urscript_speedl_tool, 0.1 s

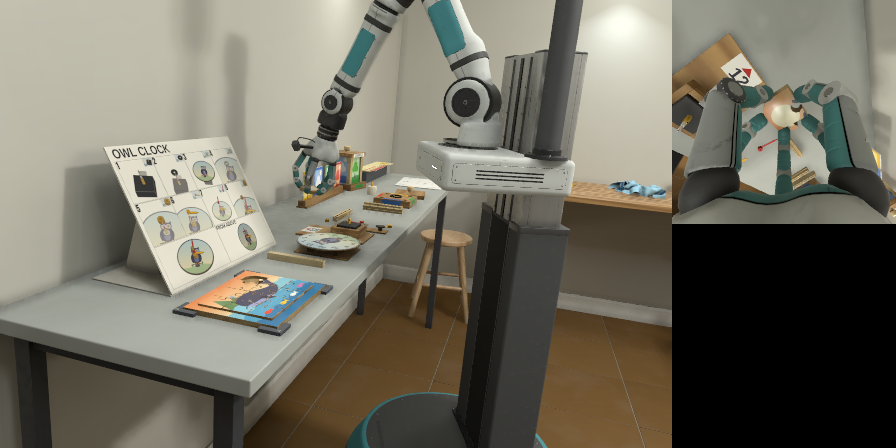R -55 266 1573, -24 96 13, 24 -8 97, 49, tips 0 -34 147, 31 -10 147, 18 26 146, -18 25 146, -29 -9 147. Base. Camera 388, 1 23 97, 100 -6 0

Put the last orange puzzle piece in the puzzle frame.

speedl(in_tool([0.024, -0.234, -0.017, 0.13, 0.07, -1.15]), a=5)
rq_move(200)
set_thumb([0.000, 0.000, 0.000])
set_index([0.000, 0.000, 0.000])
set_middle([0.000, 0.000, 0.000])
set_ring([0.000, 0.000, 0.000])
set_little([0.000, 0.000, 0.000])
set_base([0.000, 0.000, 0.00])
